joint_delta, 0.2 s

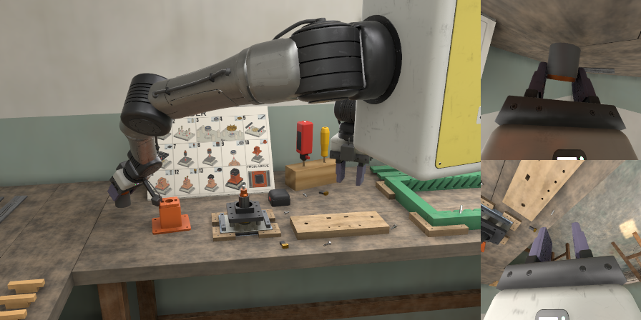R joints 79 17 -106 124 71 -80 156, 321 -6 179, 0 1 -100, -73 -68 0, 37. L joints 74 41 -121 51 43 -31 -86, 687 534 82, 59 41 -70, -57 82 0, 45. Torso joints 486. Base. Camera -525 550 564, 90 -29 -32, -31 -95 -2

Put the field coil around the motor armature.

L563560509681444375558490 B500500500
